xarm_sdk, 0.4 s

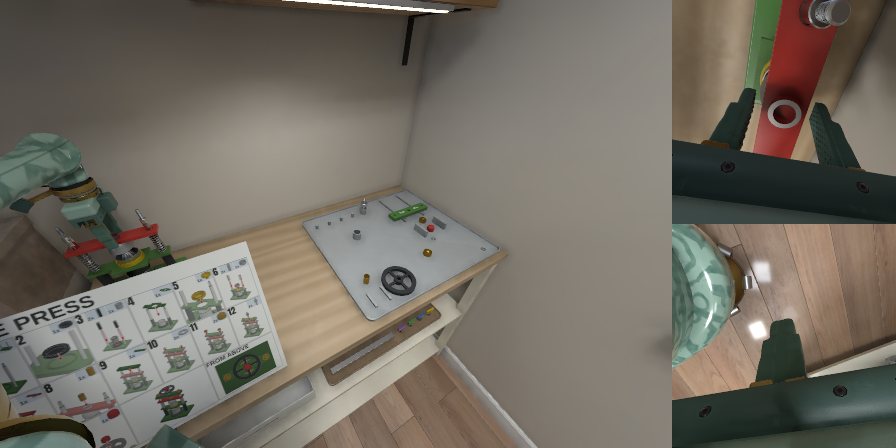R 151 -289 466, 19 -5 -98, 66 -73 17, 0. L 353 710 1034, -1 0 -100, 65 76 -1, 52. Base. Head 20 38. Camera 137 30 1415, 74 27 -61, 34 -94 0
right.set_servo_cartesian([150.8, -289.3, 465.9, 170.3, -6.4, 43.2])
right.set_gripper_position(0)
left.set_servo_cartesian([353.2, 710.3, 1033.5, -179.5, -0.5, 139.5])
left.set_gripper_position(405)
base.move(0.0, 0.0, 0.0)
head.move(20.0, 37.9)

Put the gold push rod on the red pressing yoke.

right.set_servo_cartesian([150.8, -289.6, 465.8, 170.4, -6.4, 43.1])
left.set_servo_cartesian([353.9, 710.3, 1069.3, -179.8, -0.8, 138.9])
base.move(-0.2, 0.2, 0.0)
